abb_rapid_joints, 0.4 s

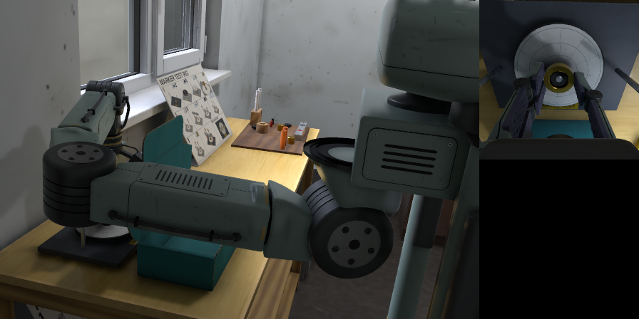R joints -18 94 84 90 -94 -97 -73, 721 -249 62, 0 1 -100, 2 -100 -1, 39. Torso joints 617. Base. Camera 235 622 521, 21 -92 -32, -97 -25 7
MoveAbsJ [-18.2,94.4,83.8,89.8,-94.3,-96.5,-73.0], vmax, fine, tool0;
g_MoveTo 38.5;
Set_torso [617.2];
Set_base [0.0,0.0,0.0];

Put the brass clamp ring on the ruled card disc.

MoveAbsJ [-18.3,93.5,84.4,90.1,-93.5,-95.9,-73.1], vmax, fine, tool0;
g_MoveTo 26.9;
Set_base [0.0,-0.1,0.0];
